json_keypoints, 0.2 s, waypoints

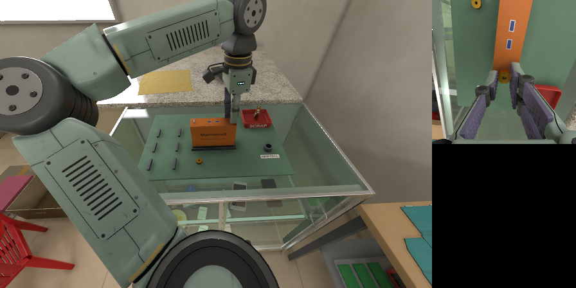R 632 -72 139, 0 0 -100, 99 14 0, 18. Base. Head -3 47. Camera 236 -4 433, 69 -3 -73, -5 -100 0
{"arm": {"points": [631.3, -71.8, 259.4, 613.0, -74.8, 139.4, 650.4, -69.5, 139.5]}, "base": [0.0, 0.0, 0.000], "head": [-0.045, 0.813]}

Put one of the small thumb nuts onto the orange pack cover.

{"arm": {"points": [631.2, -71.7, 259.3, 614.3, -67.6, 139.3, 648.6, -76.8, 139.4]}, "head": [-0.046, 0.811]}
